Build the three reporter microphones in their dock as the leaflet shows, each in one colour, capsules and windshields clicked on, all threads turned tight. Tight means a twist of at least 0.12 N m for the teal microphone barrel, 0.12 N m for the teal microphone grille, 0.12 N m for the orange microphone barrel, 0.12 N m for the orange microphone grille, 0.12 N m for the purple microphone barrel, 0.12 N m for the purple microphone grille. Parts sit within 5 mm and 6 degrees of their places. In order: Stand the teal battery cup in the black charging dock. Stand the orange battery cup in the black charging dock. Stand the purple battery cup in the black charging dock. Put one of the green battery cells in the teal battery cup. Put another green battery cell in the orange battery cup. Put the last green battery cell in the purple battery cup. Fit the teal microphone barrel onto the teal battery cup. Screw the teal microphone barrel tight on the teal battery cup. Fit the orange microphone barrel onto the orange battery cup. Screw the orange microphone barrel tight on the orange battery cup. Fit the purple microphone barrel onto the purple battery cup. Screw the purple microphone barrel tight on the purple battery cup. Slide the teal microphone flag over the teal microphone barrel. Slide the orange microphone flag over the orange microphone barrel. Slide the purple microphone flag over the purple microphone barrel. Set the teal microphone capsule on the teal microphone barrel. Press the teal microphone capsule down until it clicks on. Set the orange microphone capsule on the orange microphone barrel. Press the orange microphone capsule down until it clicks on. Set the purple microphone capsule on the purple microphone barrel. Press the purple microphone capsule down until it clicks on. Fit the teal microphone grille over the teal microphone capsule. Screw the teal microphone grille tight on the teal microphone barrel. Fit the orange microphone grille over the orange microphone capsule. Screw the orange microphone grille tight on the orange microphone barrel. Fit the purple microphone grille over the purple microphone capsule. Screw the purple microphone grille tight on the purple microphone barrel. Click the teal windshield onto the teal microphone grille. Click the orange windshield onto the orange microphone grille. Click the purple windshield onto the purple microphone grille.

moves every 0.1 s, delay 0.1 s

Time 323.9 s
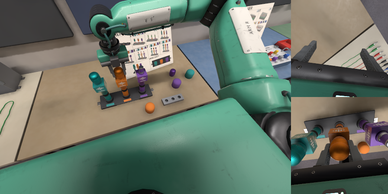C560 R469591333499600500597501524042e560530354 L362571292500600500443500418110e342550209

R502516501500528499500
R502516501500528499500
R502517500500528500500
R502517500500524500500
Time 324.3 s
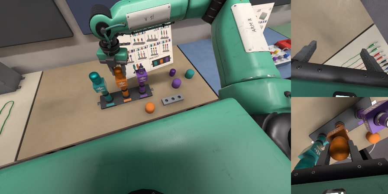C560 R469591333499600501598501478042e560527354 L362571292500600500443500418110e342550209

R503517501500517500500
R501500501500493500500
hold
hold
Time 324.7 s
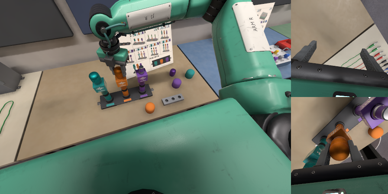C560 R469591333500600500598500481042e560527353 L362571292500600499443500418110e342550208

hold
hold
hold
hold
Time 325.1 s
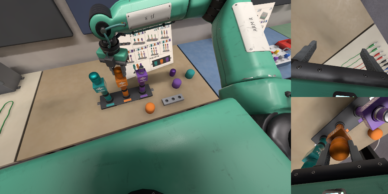C560 R469591333499600500598501481042e560527353 L362571292500600500443500418110e342550208

R501500499500500500522
R501500499
hold
hold
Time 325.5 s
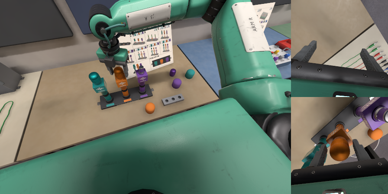C560 R469591333500600500598500481064e560527353 L362571292500600500443500418110e342550208

R501495499
R501486499
R502474499
R503464500500499500500
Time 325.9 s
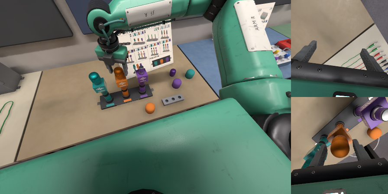C560 R469585333499600501598501481064e561524352 L362571292500600500443500418110e342550208

R509464503500494500500
R518474508500485500500
R529486516500475500500
R540496522500466500500
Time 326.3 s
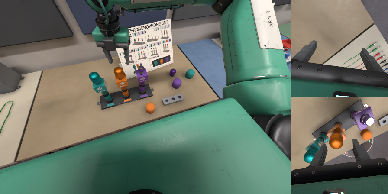C560 R477574337500600501600500503064e569522351 L362571292500600500443500418110e343550208

R546502525500461500500
R547507526500459500500
R546510525500459500500e543520494
R545513525500459500500
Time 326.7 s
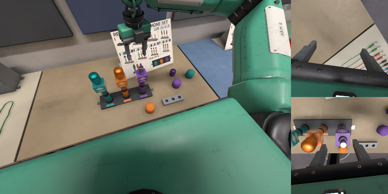C560 R496577349499600501580501559064e589531349 L362571292500600500443500418110e342550208

R543518524500461499500
R540526523500464499500
R538531521500466500500
R537534520501468500500
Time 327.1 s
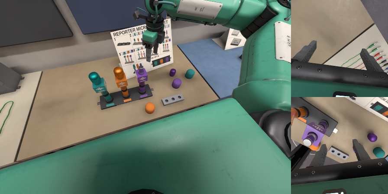C560 R515589361499600500531500595064e605542345 L362571292500600500443500418110e342550208

R536534520501468500500e527518487
R535534520500468500500
R535533520500468500500
R536534520501468500500
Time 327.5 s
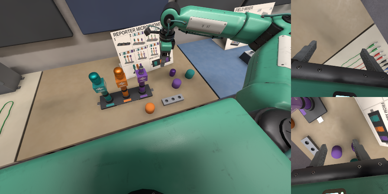C560 R528603369499600500489500599064e617550339 L362571292500600500443500418110e342550208

R536534521501468500500
R536534521500468500500
R534532519500469500500
R531529517501472500500
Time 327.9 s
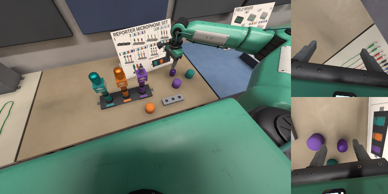C560 R543618378499600500445500583064e625556333 L362571292500600500443500418110e342550208

R526524514501477500500e508504493
R518516510501484500500
R509508505501491500500
R504503501
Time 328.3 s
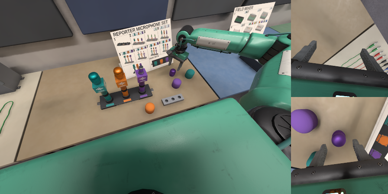C560 R552626383499600500425499566064e628558330 L362571292500600500443500418110e342550208

R501500500500499500500
hold
hold
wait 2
R499499499
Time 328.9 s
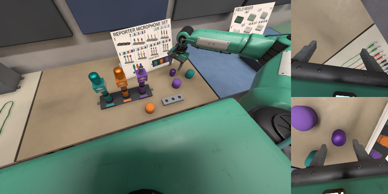C560 R552626383499600500425499566064e628558330 L362571292500600500443500418110e342550208

hold
hold
hold
R501504498500500499500
R502511497
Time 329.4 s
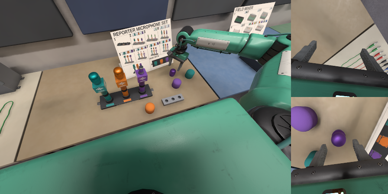C560 R551627383500600500425499566064e628558331 L362571292500600500443500418110e342550208

R501517497
R501521499
R501522499
R501521499
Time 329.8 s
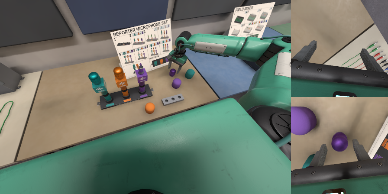C560 R552634383500600500425500566064e627561331 L362571292500600500443500418110e342550208

R501515499
R501508500
hold
R500500499
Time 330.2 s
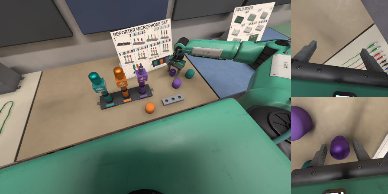C560 R552640383500600500425500566064e626563331 L362571292500600500443500418110e342550208

R500499499500500500469
hold
hold
hold
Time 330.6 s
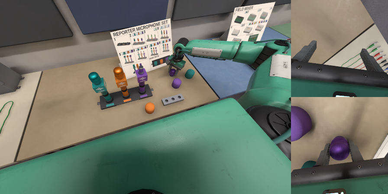C560 R552640383500600500425500566042e626563331 L362571292500600500443500418110e342550208

hold
hold
R500490498500499500500
R497479497500497500500
R489468491500491500500
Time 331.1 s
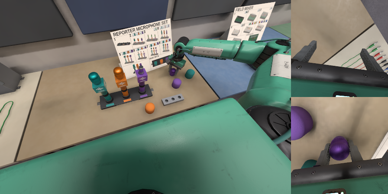C560 R551636382500600500423500564042e627561331 L362571292500600499443500418110e342550208

R480461484500484500500
R473459480500478500500e491484509
R470461478499475500500
R469462477499474500500
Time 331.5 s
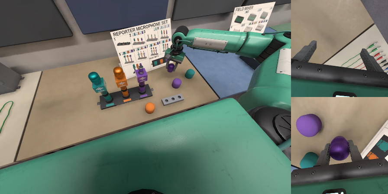C560 R540619375500600500407500538042e624555334 L362571292500600499443500418110e342550208

R469462477500474500500
R470462477500475500500
R470462477499475500500
R470462477499474500500
